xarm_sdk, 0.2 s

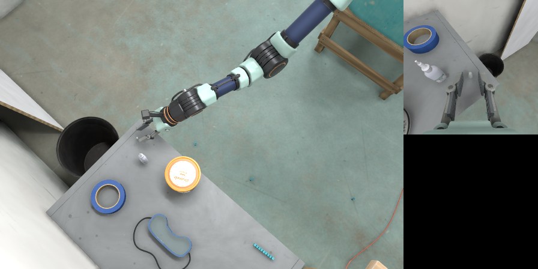R 691 -239 53, 65 -41 -64, -53 -85 0, 32. Base. Camera 840 165 1230, -23 -20 -95, -66 75 0
arm.set_servo_cartesian([691.3, -238.9, 52.7, 179.8, -50.3, -31.8])
arm.set_gripper_position(283)
base.move(0.0, 0.0, 0.0)

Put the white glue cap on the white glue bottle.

arm.set_servo_cartesian([692.7, -239.0, 51.7, 179.9, -50.3, -31.9])
base.move(0.1, 0.0, 0.0)
